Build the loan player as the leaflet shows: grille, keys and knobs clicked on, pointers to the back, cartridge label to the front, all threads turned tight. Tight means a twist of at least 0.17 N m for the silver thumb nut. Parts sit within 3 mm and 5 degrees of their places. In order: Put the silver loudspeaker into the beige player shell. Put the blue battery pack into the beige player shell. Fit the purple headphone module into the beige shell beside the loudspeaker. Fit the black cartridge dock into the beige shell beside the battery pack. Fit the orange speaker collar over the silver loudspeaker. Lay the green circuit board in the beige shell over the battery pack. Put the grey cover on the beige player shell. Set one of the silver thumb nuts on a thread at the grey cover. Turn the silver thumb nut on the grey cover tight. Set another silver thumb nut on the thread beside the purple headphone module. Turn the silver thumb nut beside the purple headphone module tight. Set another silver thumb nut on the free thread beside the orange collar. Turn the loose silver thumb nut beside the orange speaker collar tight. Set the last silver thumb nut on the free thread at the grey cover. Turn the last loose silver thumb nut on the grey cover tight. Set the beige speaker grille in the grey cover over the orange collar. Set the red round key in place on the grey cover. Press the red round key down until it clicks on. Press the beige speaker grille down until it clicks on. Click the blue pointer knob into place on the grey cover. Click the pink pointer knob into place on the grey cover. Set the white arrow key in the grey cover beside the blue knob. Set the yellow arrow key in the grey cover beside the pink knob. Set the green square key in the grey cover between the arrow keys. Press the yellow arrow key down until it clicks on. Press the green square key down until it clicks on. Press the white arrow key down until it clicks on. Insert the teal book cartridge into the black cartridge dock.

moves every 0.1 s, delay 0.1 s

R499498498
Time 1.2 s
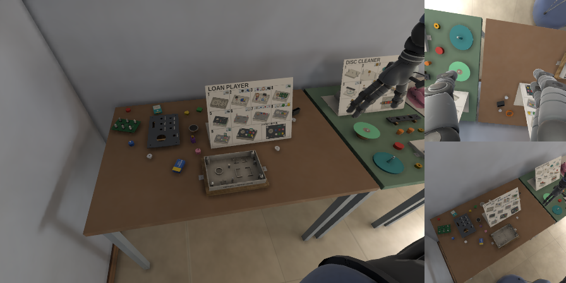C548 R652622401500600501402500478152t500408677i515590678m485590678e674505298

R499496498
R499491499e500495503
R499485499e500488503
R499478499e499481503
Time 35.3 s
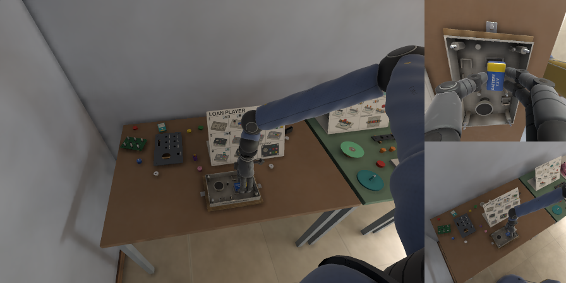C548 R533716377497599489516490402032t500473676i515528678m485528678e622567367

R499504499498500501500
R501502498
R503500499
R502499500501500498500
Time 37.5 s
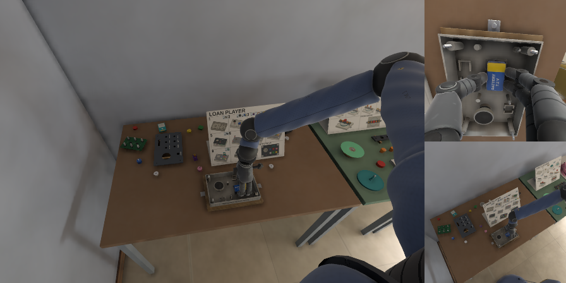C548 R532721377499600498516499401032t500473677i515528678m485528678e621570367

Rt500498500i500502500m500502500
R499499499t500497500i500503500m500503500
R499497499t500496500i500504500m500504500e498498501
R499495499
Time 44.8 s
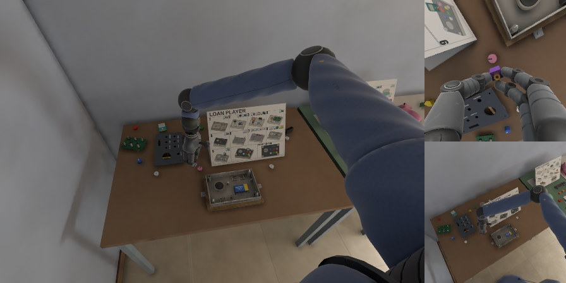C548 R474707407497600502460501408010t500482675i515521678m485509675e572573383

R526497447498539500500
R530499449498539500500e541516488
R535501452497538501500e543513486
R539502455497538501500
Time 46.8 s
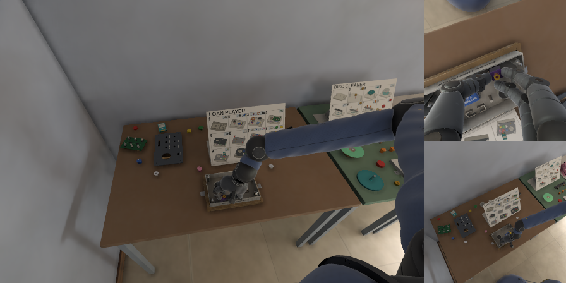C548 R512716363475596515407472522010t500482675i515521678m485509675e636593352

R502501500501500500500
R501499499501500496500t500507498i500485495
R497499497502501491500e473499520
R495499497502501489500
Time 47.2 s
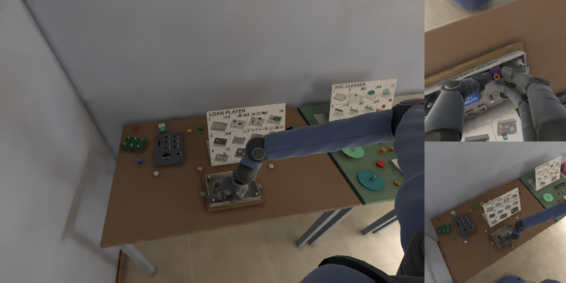C548 R512717363478596516406475522010t500482676i515520678m485509675e636594351

R495499497502501490500
R497499497
R499499497499500497500
R500499499494500497500
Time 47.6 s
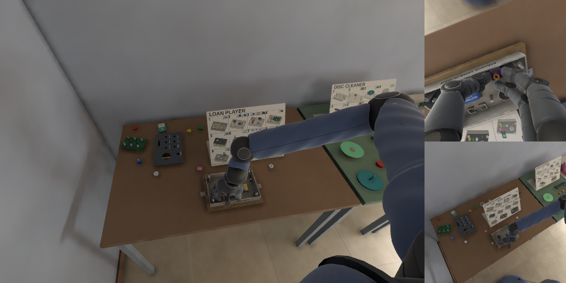C548 R512717362488597519404483523010t500481676i515520678m485509675e625594359

R498499502490500497500
R497500504488500497500
R498500504488500498500
R499502503492500499500
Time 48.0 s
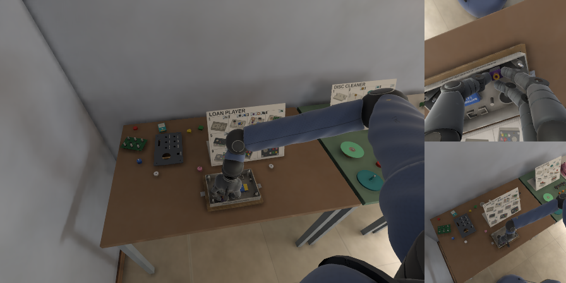C548 R511718363491600505403490524010t500481676i515520678m485509675e621593362

R499503501
R499502499
hold
hold
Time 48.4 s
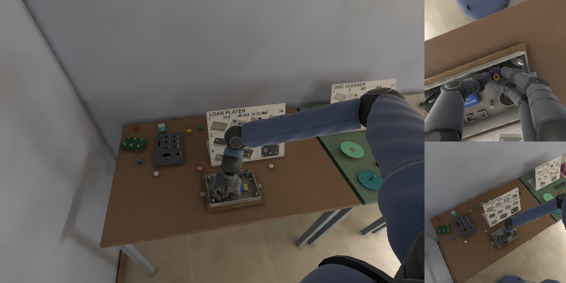C548 R511719363492600500403492525010t500481676i515520678m485509675e619593363

R499500499t500506498i500489496
Rt500502499i500496499
Rt500499500i500501500m500501500
Rt500498500i500502500m500502500
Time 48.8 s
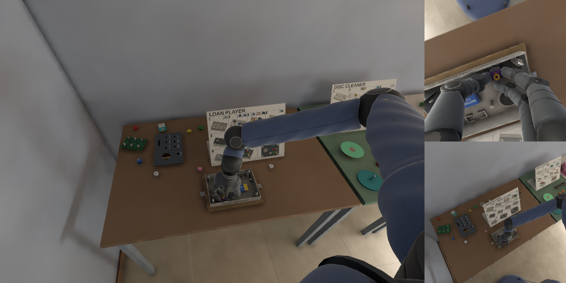C548 R511719364492600500403492525010t500481676i515520678m485509675e619593363

Rt500496500i500503500m500504500
Rt500495500i500504500m500505500
Rt500495501i500504500m500511502
Rt500497500i500501499m500511502
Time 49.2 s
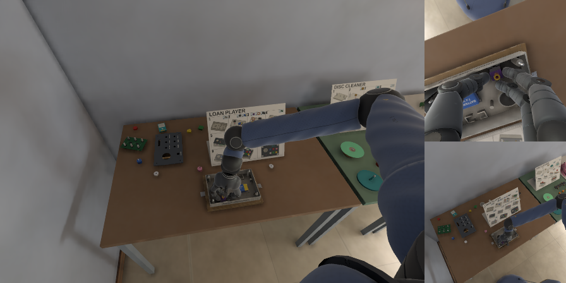C548 R511719363492600500403492525018t500477676i515524679m485512675e619593363

Rm500509502
Rt500499500m500505502
hold
Rm500502501
R499498499
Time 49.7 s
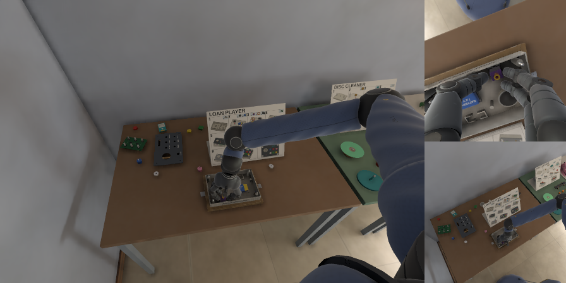C548 R511719363492600500403492525027t500474676i515525678m485523678e619593363

R499497499
R499495499
R500494498
R499492498
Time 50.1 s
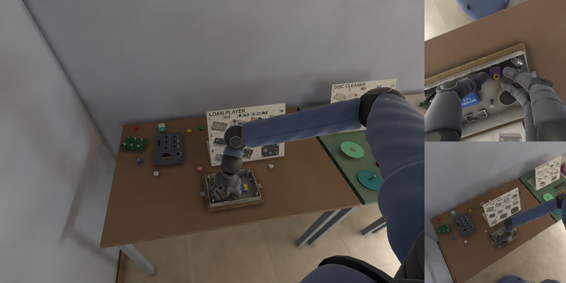C548 R511718363492600500403492525028t500474677i515525678m485524678e619593363

R499490499e502493501
R499487499e503490502
R500482499
R499478499
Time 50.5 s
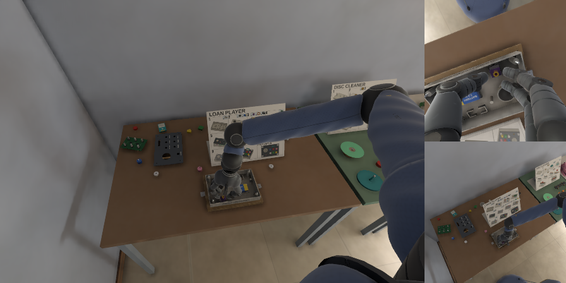C548 R511715363492600500403492524028t500474677i515525678m485524678e620590364

R499484499
R499494499
hold
hold
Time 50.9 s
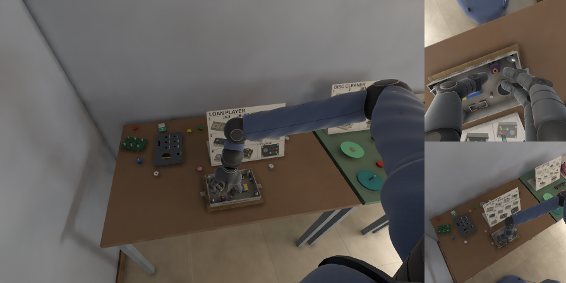C548 R511709363492600500403492524028t500474677i515525678m485524678e620587364

R500499499
R501499497 B501500501
R504498496501501500500 B503501502
R506499494 B504501504
R508499493500501500500 B506502506
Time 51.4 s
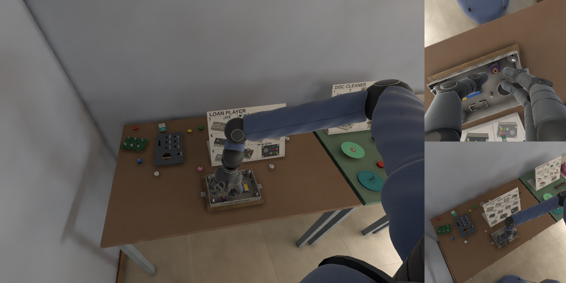C548 R511709363492600500403492525028t500474677i515525678m485524678e621587364

R511499491500502500500 B508503508
R513499490 B510503509
R515499488500502500500 B511503510
R517499486500502500500 B512504511
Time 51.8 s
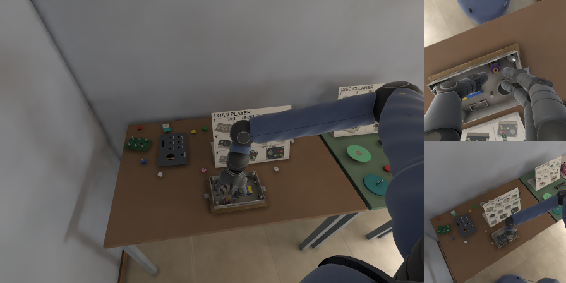C548 R517709360492600501404492527028t500474677i515525678m485524678e626587361

R520499484500503500500 B513504513
R520498483500503500500e521495486 B514504514
R521498483500503499500 B515505515
R520499482499503500500 B516505515
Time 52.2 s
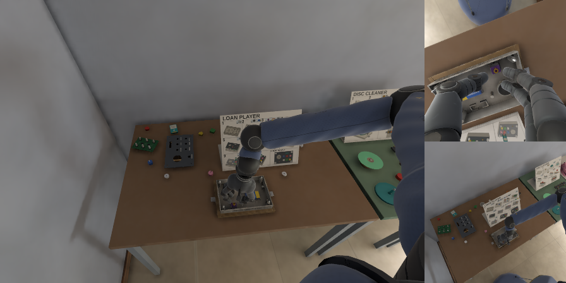C548 R525709354491600501405491531028t500474677i515525678m485524678e634586356

R521499482499503500500 B516505515
R522499481500503500500 B516505515
R521499481500503500500 B516505515
R520499481500503500500 B516504515
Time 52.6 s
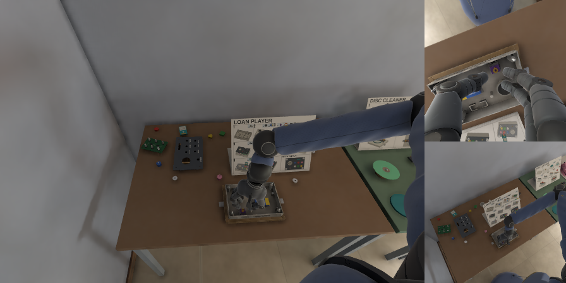C548 R534709347491600501407492535028t500474677i515525678m485524678e643585348

R519498482500503499500 B515504514
R518498482500502499500 B514504513
R516499483500502500500 B513504512
R514499484500502500500 B512504511
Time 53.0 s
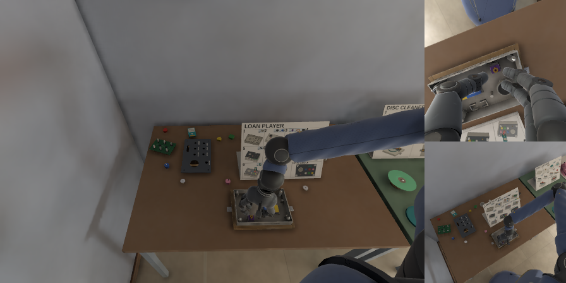C548 R542709340492600502408492539028t500474677i515525678m485524678e651585341

R513499486500502500500e514494486 B510504510
R510499489500502500500 B509503509
R508498491 B508502507
R507499492500501500500 B506501505
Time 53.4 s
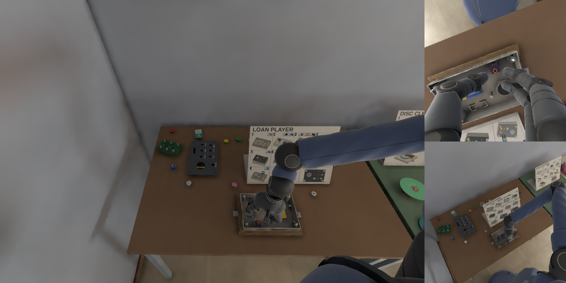C548 R548709334492600502409492542028t500474677i515525678m485524678e657583336

R505499494 B504501504
hold
hold
R500498499t500499500i500501500m500501500
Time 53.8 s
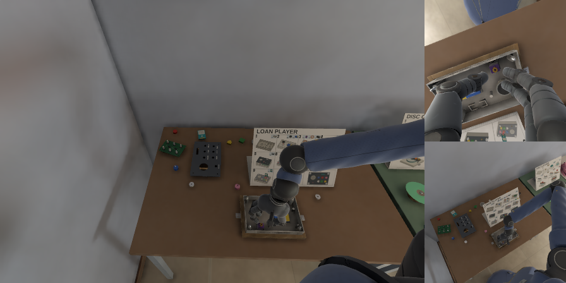C548 R550709332492600502410492542028t500474677i515525678m485524678e659582333

R505498501t500490500i500509500m500510500
R512497504500499500500t500482500i500518500m500518500
R524495507500497500500t500483500i500517500m500517500
R536494511501496499500t500490500
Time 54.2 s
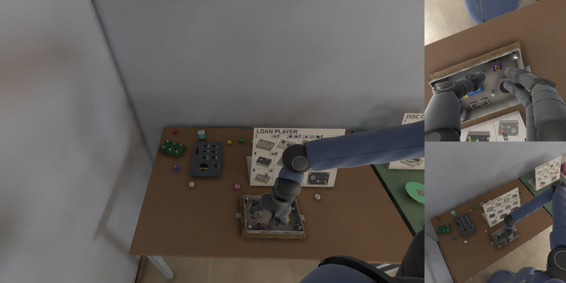C548 R552709333492600502410492542038t500469677i515529678m485529678e661581331

R549492514501495499500
R557492517500494499500
R561492518500494500500
R561493518501494500500
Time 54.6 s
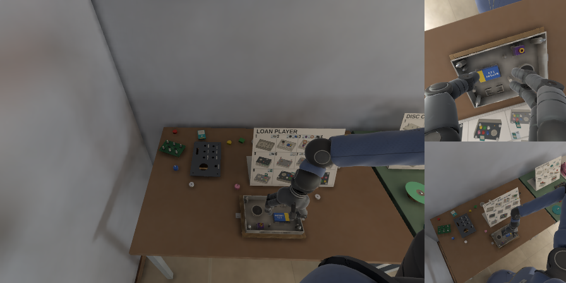C548 R569706338493600502407493536065t500455677i515543678m485543678e674573315

R561493518501494499500
R561495518501494498500
R561496519501494499500
R561496519500495499500
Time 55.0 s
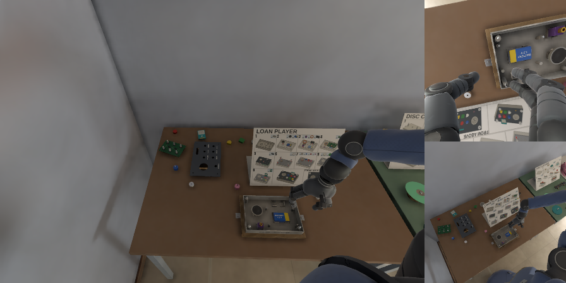C548 R599704348494600502404494526065t500455677i515544678m485543678e684564296

R561497520500495499500
R560498521501494498500
R560499523501494498500
R559499525501494498500
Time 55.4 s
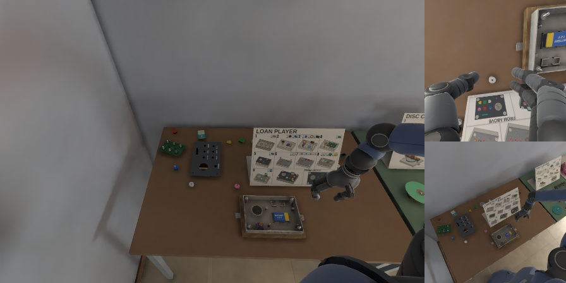C548 R621704356495600501402494519065t500455677i515544678m485543678e688559285

R558500528501494498500
R556500530501494498500
R554501534501494498500
R551502537501494498500
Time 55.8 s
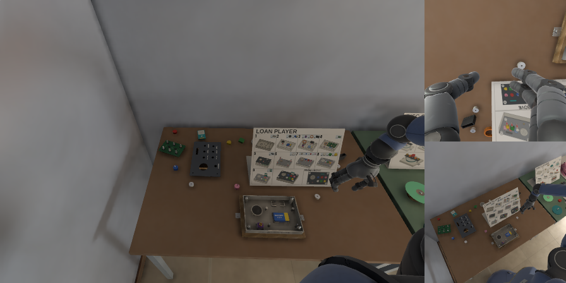C548 R647705367496600501401496510065t500455677i515544678m485543678e688558283

R546503543501494498500
R541503548501494498500
R532504554501494498500e481512550
R524503559501494498500
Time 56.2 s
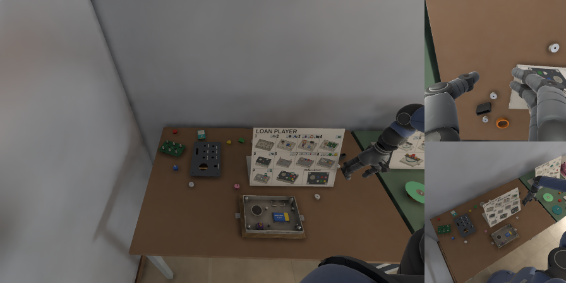C548 R668706384497600501400497500066t500455677i515544678m485543678e685562293

R518502569501493497500
R508502569501494497500
R498503552501495497500
R494500540501496498500
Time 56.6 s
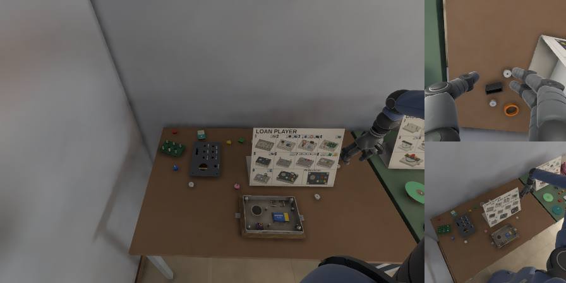C548 R678709409498600501400498491066t500455677i515544678m485543678e674568315

R493499526501498498500
R494499515501499498500
R497499506
hold
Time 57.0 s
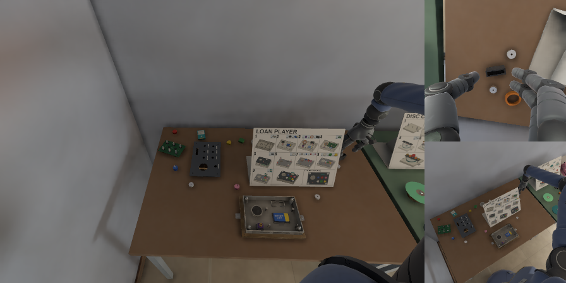C548 R677710425500600501401500487066t500455677i515544678m485543678e666571326

R498498499
hold
hold
hold
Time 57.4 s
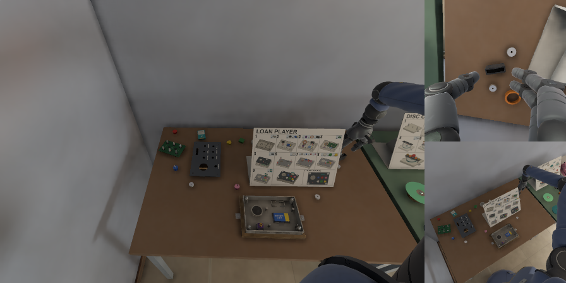C548 R676710426501600501401501486066t500455677i515544678m485543678e666571326

R499502500500499500500
R499505501
R498507502500499500500
R499507502500499500500
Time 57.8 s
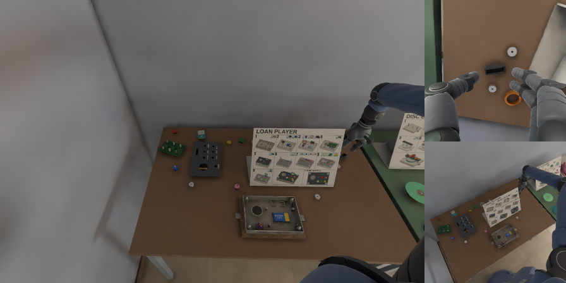C548 R676712426500600501401501485066t500455677i515544678m485543678e665572328

R499511500e488509515
R499514499
R499513499
R499510498
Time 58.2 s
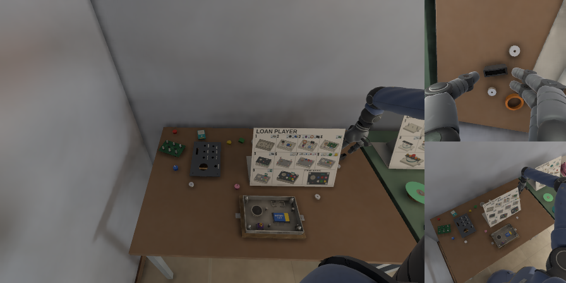C548 R676718427500600501401500484066t500455677i515544678m485543678e662574330

R499507498
R499505498
hold
R499499499
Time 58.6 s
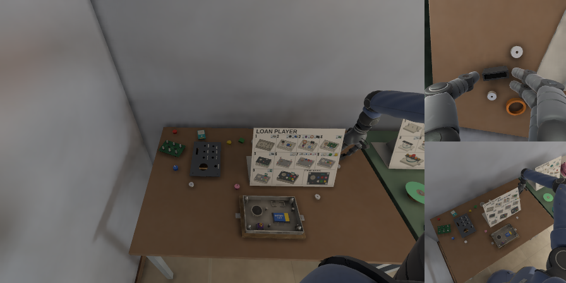C548 R676722427500600501401500484066t500455677i515544678m485543678e661576332

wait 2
Rt500504500i500496500m500496500
Rt500512500i500488500m500488500
Rm500488500
Rt500503499i500498500m500498499
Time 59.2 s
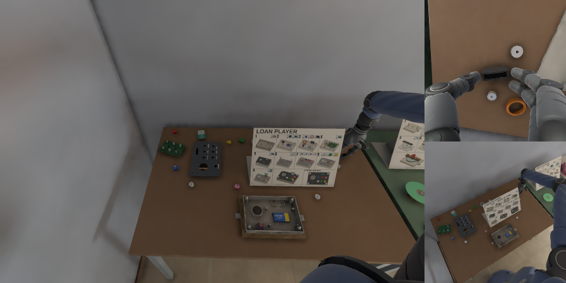C548 R676722427500600501401500485057t500460677i515540678m485539678e661577332

Rt500506498i500495499m500496499
Rt500512497i500491498m500493498
Rt500514497i500488498m500490498
R499496498t500514497i500485497m500491498
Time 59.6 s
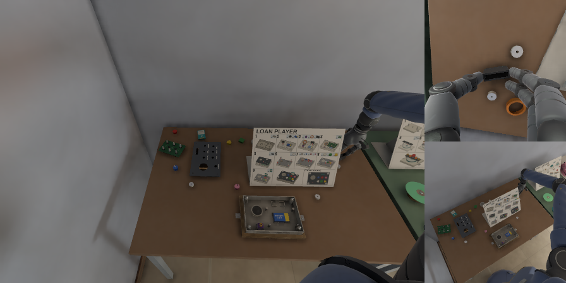C548 R676722427500600501401500485048t500465676i515537678m485533677e661577332

R499493498i500483497m500494499
R499491498t500513497i500482496
R499489499
R499486499t500511497i500484497
